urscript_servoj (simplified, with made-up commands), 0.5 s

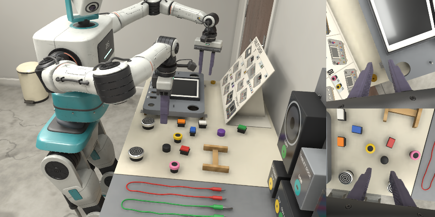R joints 109 40 -98 117 -75 88 76, 380 -139 144, 0 0 -100, 0 -100 0, 46. L joints 111 50 -119 75 -73 82 99, 536 375 98, -1 -1 -100, -98 20 1, 40. Torso joints 366. Base. Camera 459 -1030 720, -8 85 -52, 99 11 2
right: servoj([1.9050, 0.6967, -1.7076, 2.0379, -1.3032, 1.5288, 1.3185])
right: rq_move(163)
left: servoj([1.9295, 0.8648, -2.0725, 1.3113, -1.2785, 1.4271, 1.7306])
left: rq_move(176)
set_torso([0.366])
set_base([0.000, 0.000, 0.0000])

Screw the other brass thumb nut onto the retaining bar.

right: servoj([1.9032, 0.6973, -1.7090, 2.0395, -1.3049, 1.5272, 1.3190])
left: servoj([1.7448, 0.7280, -2.0631, 0.8388, -1.2215, 1.3895, 1.6123])
set_torso([0.367])
set_base([0.000, 0.000, 0.0003])
